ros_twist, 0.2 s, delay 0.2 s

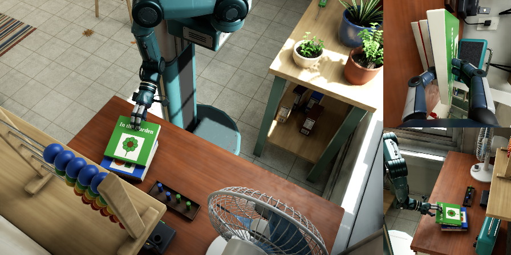R 28 -419 72, 25 -87 -42, 11 -41 91, 13, tips 0 -14 122, 10 13 122, -10 13 122. Camera 511 -812 927, -31 47 -83, 85 52 -3

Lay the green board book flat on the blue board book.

twist: {linear: {x: 0.002, y: -0.007, z: -0.011}, angular: {x: 0.11, y: 0.02, z: 0.00}}
gripper: {position: 0.000}
thumb: {thumb_x: 0.000, thumb_y: -0.098, thumb_z: 0.049}
index: {index_x: 0.000, index_y: 0.081, index_z: 0.039}
middle: {middle_x: 0.000, middle_y: 0.086, middle_z: 0.042}
